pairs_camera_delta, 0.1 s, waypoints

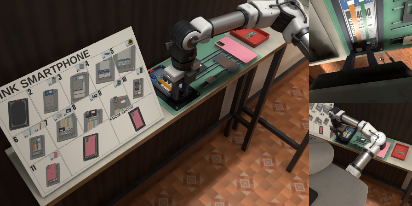R 82 -33 1044, -1 68 74, 75 -48 45, 32. Base. Camera 783, 1 -68 -74

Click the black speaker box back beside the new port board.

position x=+0 y=+4 z=+6 rotation rx=-0.2 ry=-0.1 rz=-0.1 grip=-4 | base forward=+0 left=+0 turn_left=+0.0
